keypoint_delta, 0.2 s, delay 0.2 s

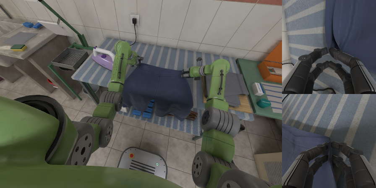R 316 570 555, -37 74 55, 93 33 18, 0, tips 17 -4 148, 18 12 147, -18 7 148, -18 -9 148. L -30 565 672, 30 82 49, -25 56 -79, 0, tips 19 7 147, 18 -7 148, -18 -4 147, -18 5 147. Base. Camera 1443, 0 83 55, 100 0 0

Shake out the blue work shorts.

R501500501t501533477i500456469m500455465r500545465 L500500500500500501500500501t499466478i500546464m500543465r500457466 B591500501
